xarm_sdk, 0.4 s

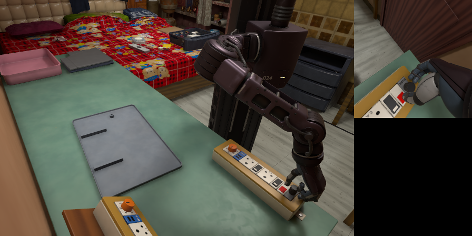R 520 -109 74, -24 -21 -95, 72 62 -31, 30, tips 12 18 105, 20 60 105, 6 60 105, -8 33 56, -18 33 50. Base. Camera 845 -505 568, -80 15 -58, 15 99 4
arm.set_servo_cartesian([519.8, -108.7, 73.8, -161.7, 0.2, 130.6])
arm.set_gripper_position(311)
arm.move_thumb(12.0, 18.0, 104.6)
arm.move_index(20.0, 60.3, 105.0)
arm.move_middle(5.7, 59.9, 105.0)
arm.move_ring(-8.4, 33.4, 55.6)
arm.move_little(-18.2, 32.8, 50.0)
base.move(0.0, 0.0, 0.0)

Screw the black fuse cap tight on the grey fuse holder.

arm.set_servo_cartesian([517.9, -108.6, 73.3, -161.8, 0.0, 184.7])
arm.move_thumb(12.2, 17.8, 104.7)
arm.move_index(19.9, 60.6, 105.0)
arm.move_middle(5.7, 60.3, 105.0)
arm.move_ring(-8.5, 33.5, 55.0)
arm.move_little(-18.1, 32.6, 50.1)
